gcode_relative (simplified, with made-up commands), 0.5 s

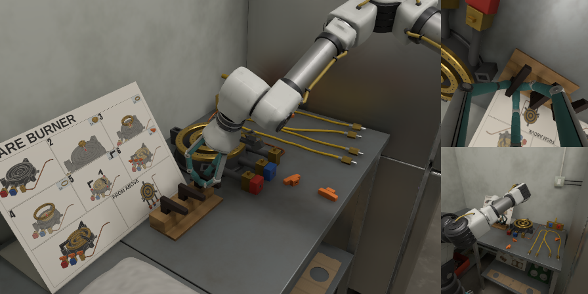R 675 -19 891, 41 -3 -91, 4 100 -1, 5, tips 0 -13 198, 4 6 197, -4 6 197. Base. Camera 175 614 1489, 48 -69 -53, -82 -57 0

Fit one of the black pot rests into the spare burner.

G91 G1 X1.8 Y-19.6 Z53.1 A1.7 B2.8 C-9.8 S45.1
M100 (thumb) 0.0 -0.9 1.6
M100 (index) 0.8 -1.5 -1.0
M100 (middle) -0.5 -2.5 -0.1
